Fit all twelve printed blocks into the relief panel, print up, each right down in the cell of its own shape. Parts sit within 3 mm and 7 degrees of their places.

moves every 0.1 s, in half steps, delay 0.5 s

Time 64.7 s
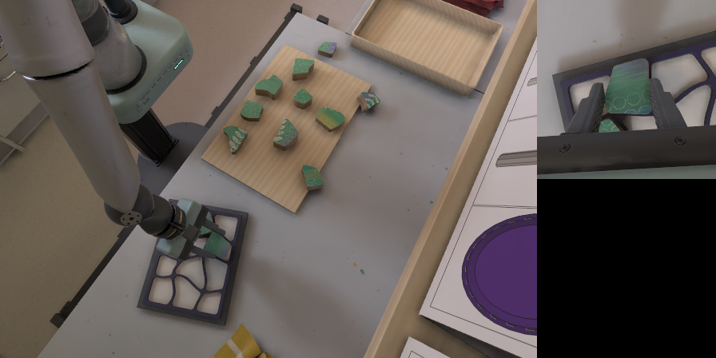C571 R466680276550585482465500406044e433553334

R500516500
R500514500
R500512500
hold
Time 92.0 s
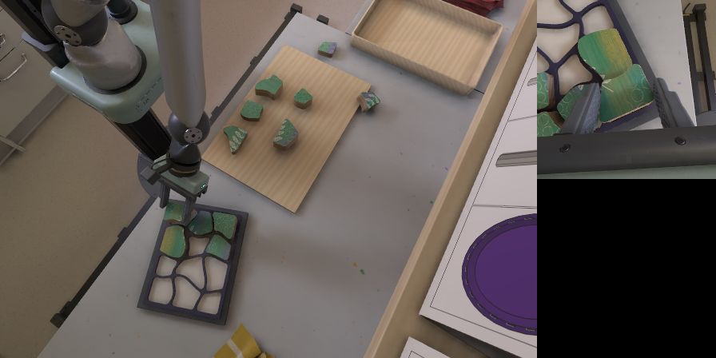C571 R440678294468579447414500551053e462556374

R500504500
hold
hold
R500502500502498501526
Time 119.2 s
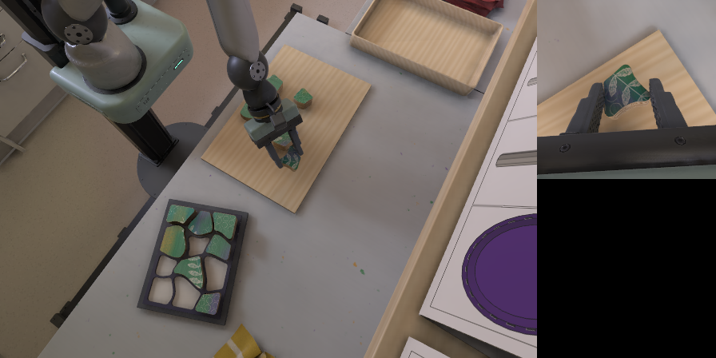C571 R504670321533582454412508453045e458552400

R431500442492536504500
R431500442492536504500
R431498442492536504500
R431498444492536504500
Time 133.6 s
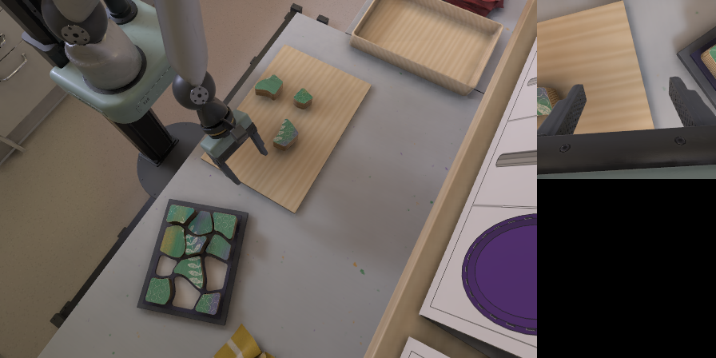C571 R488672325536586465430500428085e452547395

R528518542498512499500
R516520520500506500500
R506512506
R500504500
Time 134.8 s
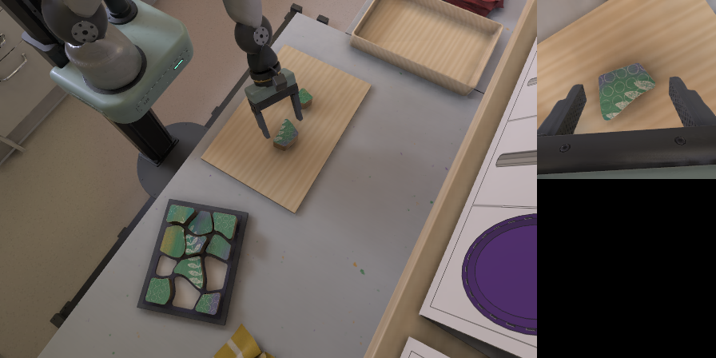C571 R505677348527585455414500449085e455553414

hold
R500502500
hold
hold
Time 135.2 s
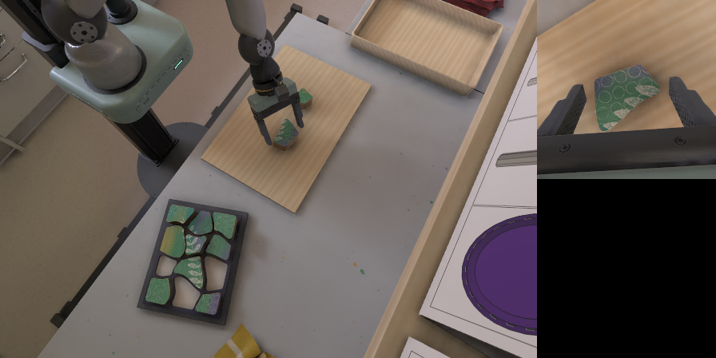C571 R506683347527585455414500449085e460560417

R500500500500500500470
hold
hold
hold
R500496500
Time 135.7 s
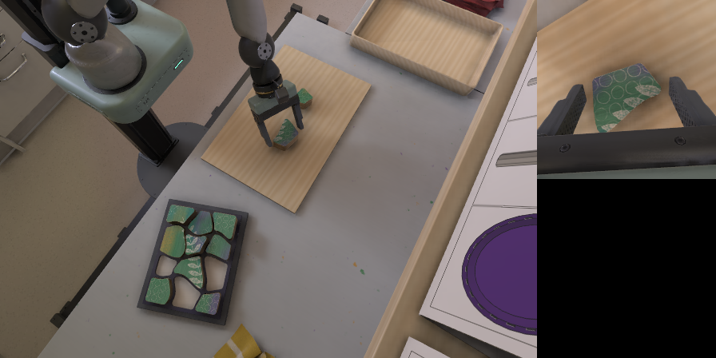C571 R506684347527585455414500449085e461561417

R498480499
R496462494500498500500
R488452475501494498500
R477450450500490500500
R466460427500486500500
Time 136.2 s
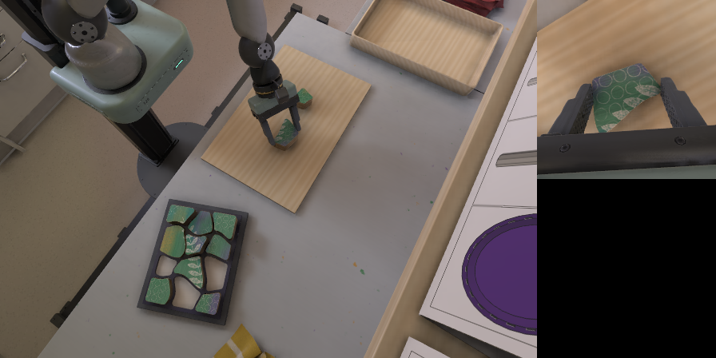C571 R506684347527585455414500449068e461560417

R462472415500484500500
R458486409500482500500e507494445
R457494406500482500500e519506447
R456498408500482500500e522510438
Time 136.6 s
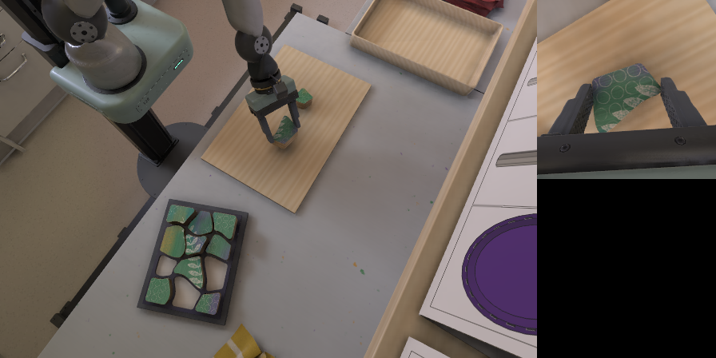C571 R504676343529585456416500446068e454551410

R457500406498482499500e519510428
R457500406498482499500e518514424
R457498406500482500500e515516421
R456498408500482500500e512520417
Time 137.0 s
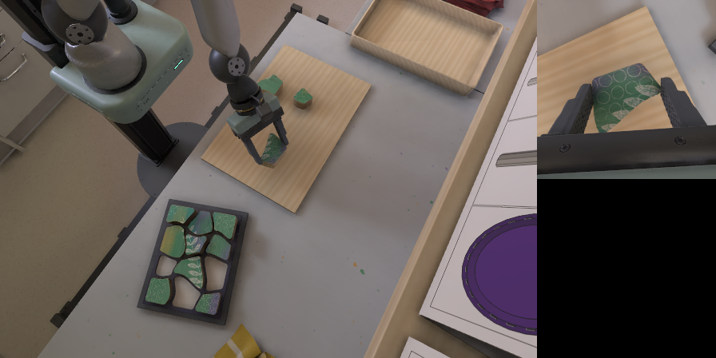C571 R495671324534585460424500435068e455549396

R456500408500482500500e510524417
R457500406500482500500e506528415
R457500406500482500500e503530414
R456498408500482500500e498532415
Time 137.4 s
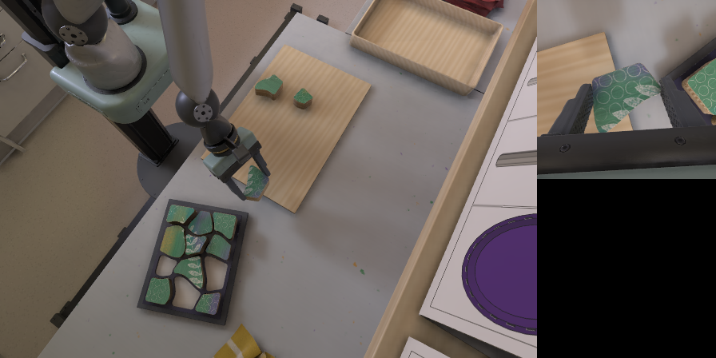C571 R485671303540585464434500425068e459552380

R458500409500484500500e494536415
R463504419498486499500e491536423
R467508436498488499500e491534435
R480516459500492500500
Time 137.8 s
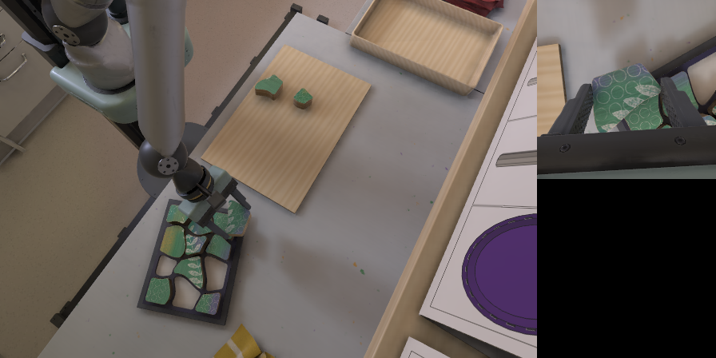C571 R475671282544585471445500417068e460558361

R491520478500496500500
R497512490
R499502497
hold
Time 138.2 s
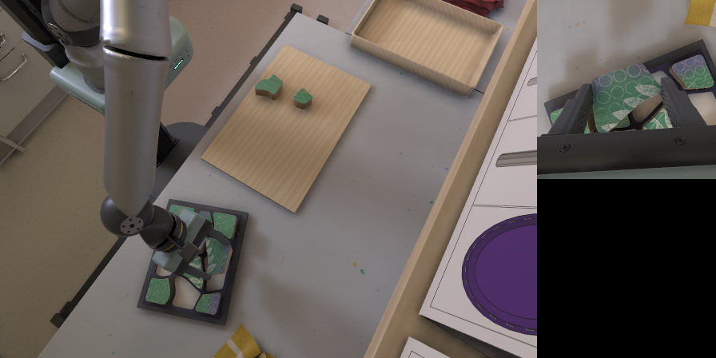C571 R466671264547585476455500410068e458566344

hold
R500522500
R500542500
R500538500
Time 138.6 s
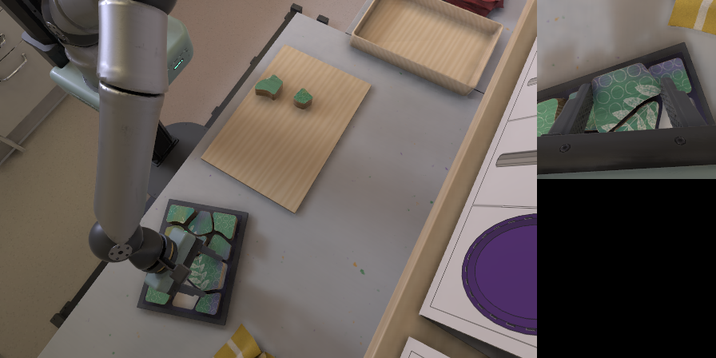C571 R464674259548585478458500409068e458569340

R498522499
R499514502
R500512500
hold
hold
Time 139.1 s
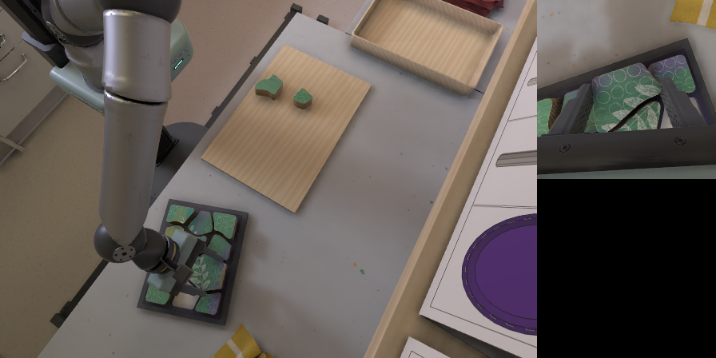C571 R464680259548585478458500409068e459572337

R500502500500500500514
R500502500500500500513
hold
hold
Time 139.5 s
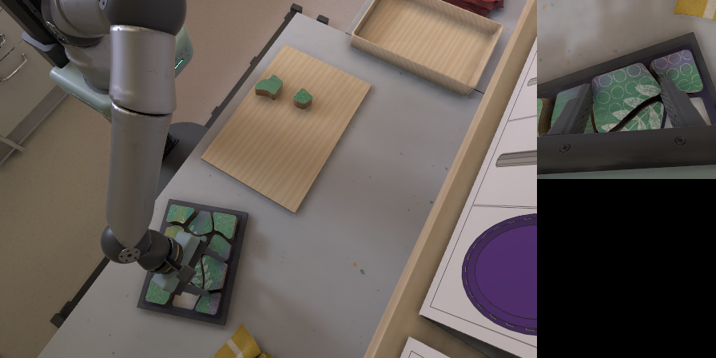C571 R464683259548585478458500409068e459574336

hold
hold
R499480502
R502460507e496476522
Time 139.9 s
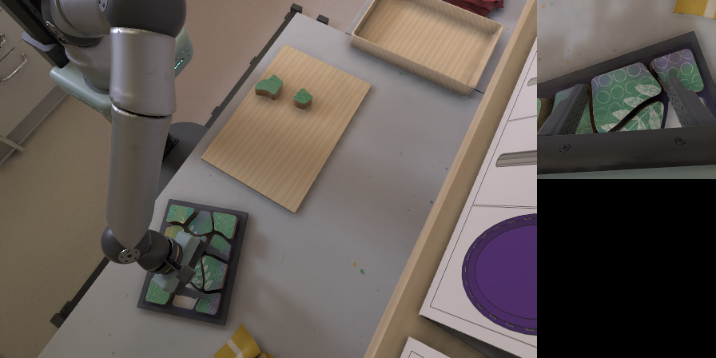C571 R464683259548585478458500409081e459574336

R512452527500502500500e500464542
R525458551500504500500e502454560
R532468573500508500500e502452573
R538482585500510500500e504456580
R542494591500510500500e502462579
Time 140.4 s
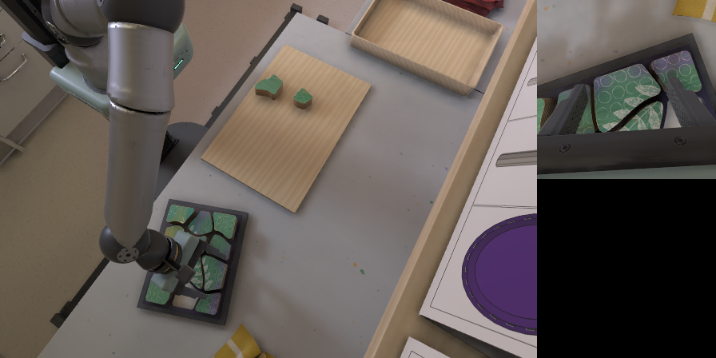C571 R464679260548585477458500409081e459571338

R542498593502510501500e501466577
R540500592502510501500e496470577
R540500592500508500500e492472576
R542502593500508500500e491476575
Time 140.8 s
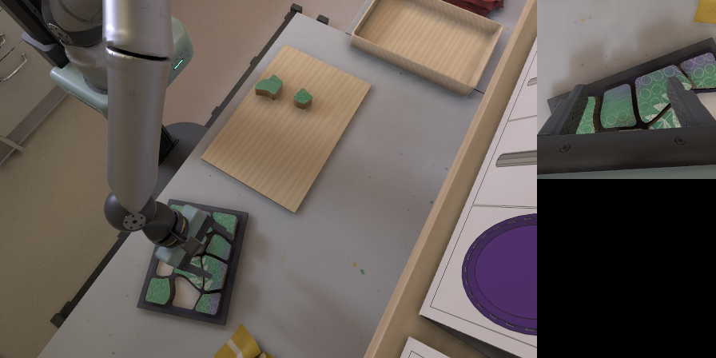C571 R471672275547585475453500412081e460561354

R542500593500510500500e489478574
R540500592500510500500e486482576
R540500592500510500500e485486573
R540502590500510500500e483488572
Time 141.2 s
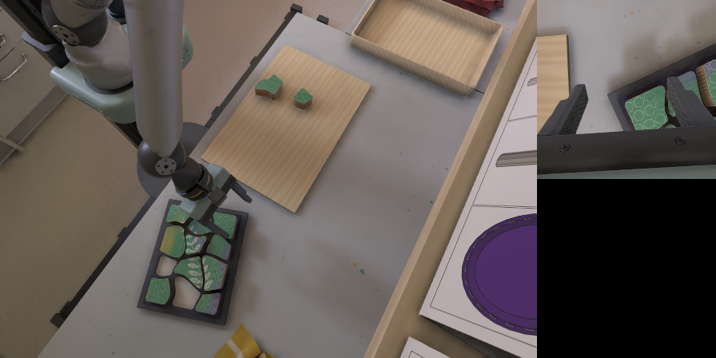C571 R480672295545585472447500415081e459554371

R542500593500510500500e481492572
R542500593502510501500e480494569
R542500593500508500500e479496567
R540500592500508500500e480500563
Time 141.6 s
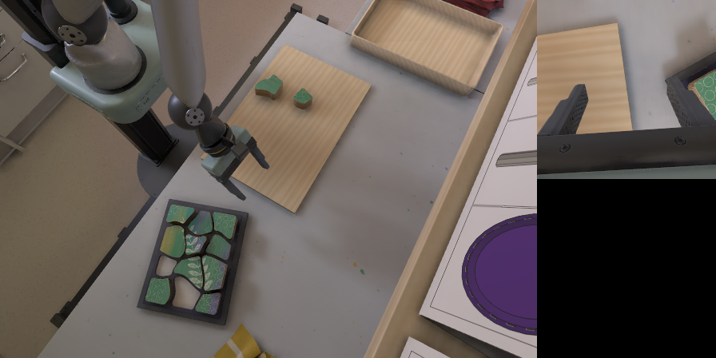C571 R489672316543585468440500420081e456549388

R540500592500510500500e479500559
R542500591500510500500e481504555
R542502593500510500500e482506551
R540500592500510500500
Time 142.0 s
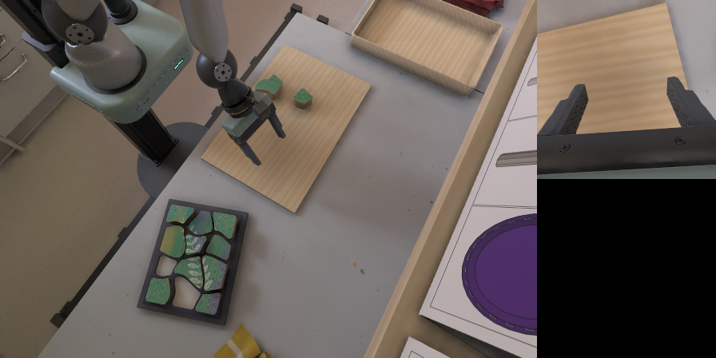C571 R498672336540585465435500424081e452548404

R538500590500508500500e487504531
R535506580500508500500e496508522
R531512564500506500500e505512517
R519518543500504500500e511514512
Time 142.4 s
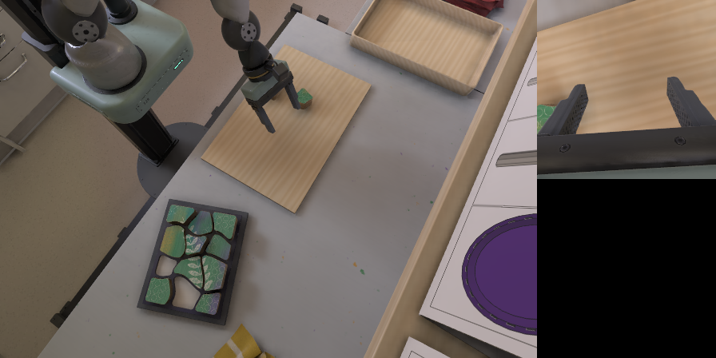C571 R507672357537585462429500430081e447549416

R509520522e512514513
R506512508e509510510
hold
hold
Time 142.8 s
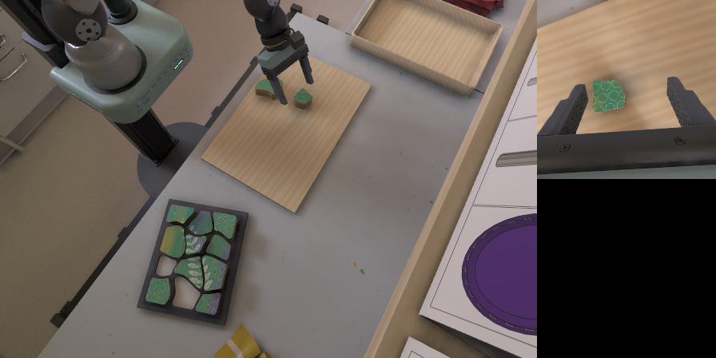C571 R515673375535585460425500434081e446551422

hold
R505512493502502501479
R510526489502506501500
R509534493
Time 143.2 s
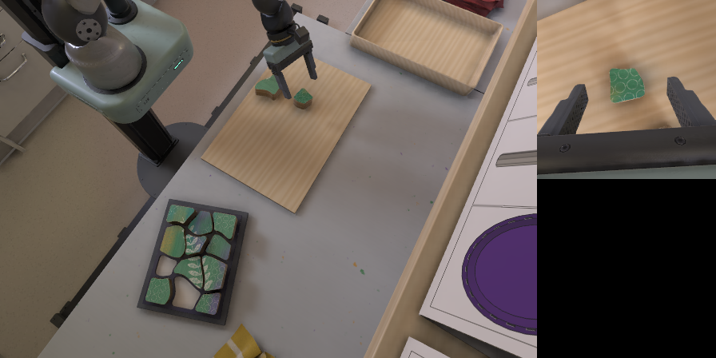C571 R517676378535585459424500435081e448553424

R501532498
R500524500
R500516500
R500508500
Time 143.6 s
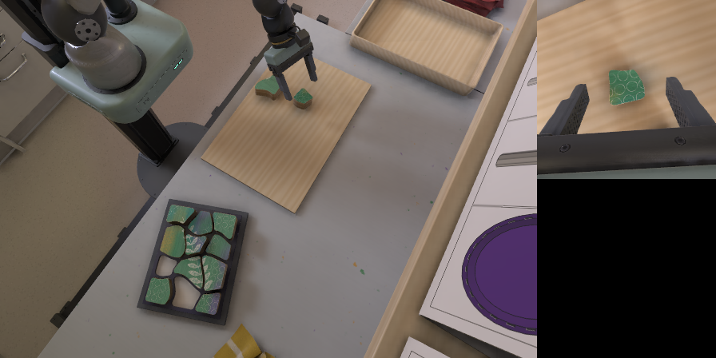C571 R518678376534585459423500437060e451555424

hold
hold
R500500500500500500470
hold
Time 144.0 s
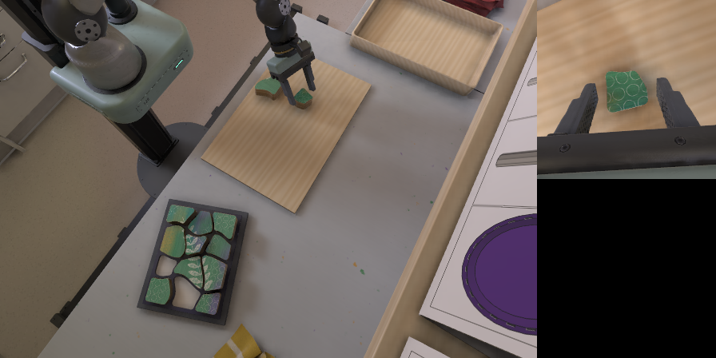C571 R518684376533585459422500437060e455560427

hold
hold
R500488500
R500470500
R494452494500498500500
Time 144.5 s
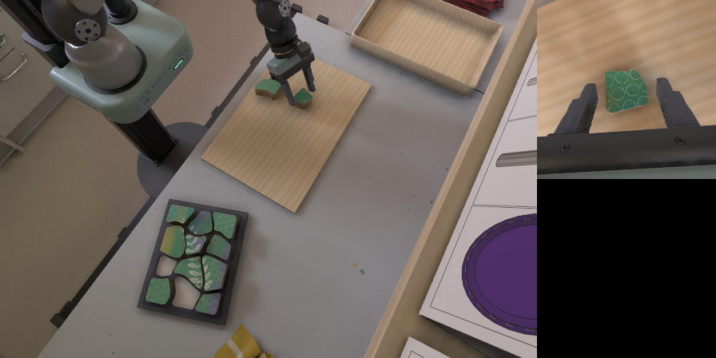C571 R518684376533585459422500437042e455560427

R483442481502498501500
R470448460502496501500
R455466435503492503500
R444484423505488504500
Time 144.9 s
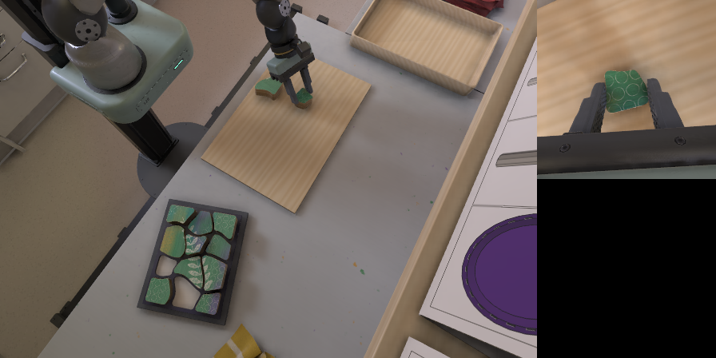C571 R518682376533585459422500437041e453557425

R440494417505488504500
R438500417503490503500
R438502417503490503500
R437500419501490503500e501492454
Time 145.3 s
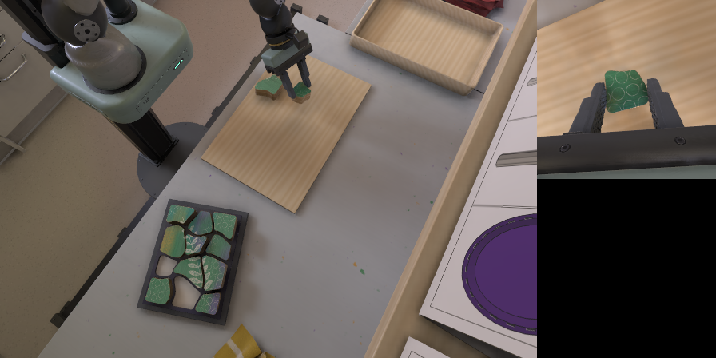C571 R513671370534586461424501435041e445546414

R438500417501490503500e503492448
R440500417501488503500e508498448
R438500417501488503500e510500446
R438500417501490503500e513504445
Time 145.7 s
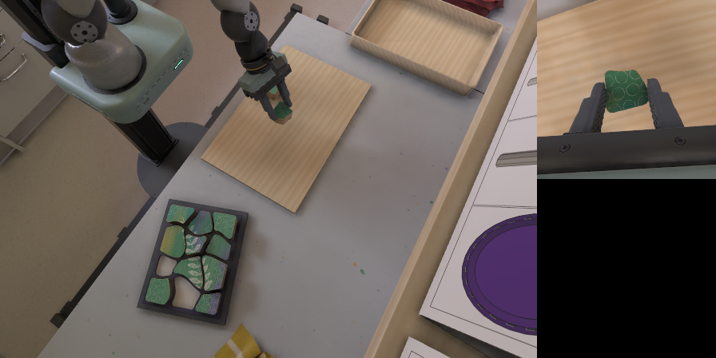C571 R500670351535588467430501428041e444543405

R438502417501490503500
R438500417500490500500
R438500417498488499500
R440500417498488499500
